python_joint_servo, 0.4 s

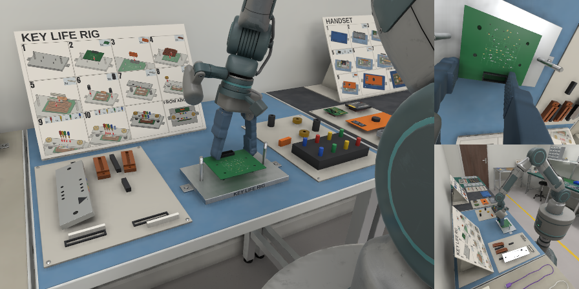R joints -6 42 104 22 39 -32, 554 110 38, -8 23 -97, -33 91 24, 74. Torso joints 172. Base. Camera -105 198 396, 88 -11 -45, -12 -99 2
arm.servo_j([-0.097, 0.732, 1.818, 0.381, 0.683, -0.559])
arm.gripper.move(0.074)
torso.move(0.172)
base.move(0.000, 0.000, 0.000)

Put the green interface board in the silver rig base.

arm.servo_j([-0.101, 0.735, 1.813, 0.379, 0.686, -0.558])
arm.gripper.move(0.068)
